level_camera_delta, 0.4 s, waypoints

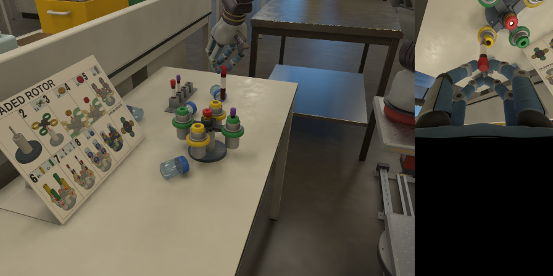R 39 346 975, -17 93 34, -89 0 -46, 14, tips 18 -15 146, 18 14 146, -18 7 147, -18 -4 147. Base. Camera 601, 0 52 85, 100 0 0

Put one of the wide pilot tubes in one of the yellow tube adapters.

R479512510499500500486t500507497i500489495m500486493r500515493 B500500500
